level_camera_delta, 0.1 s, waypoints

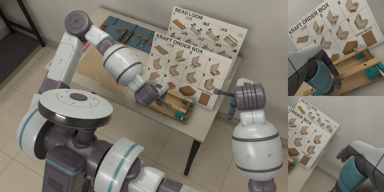R 331 941 547, -1 100 0, 47 0 88, 119, tips 21 -14 152, 30 130 154, 6 130 155. L 35 1157 690, 1 100 1, -38 1 -92, 2, tips 22 -42 153, 24 -72 155, 9 -56 79. Base. Camera 2068, -4 85 53, 100 5 0

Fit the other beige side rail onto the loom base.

R500500500500500499500t500500500i500500500 L501500500500499500498t502482494i503517493m500501500 B499499500
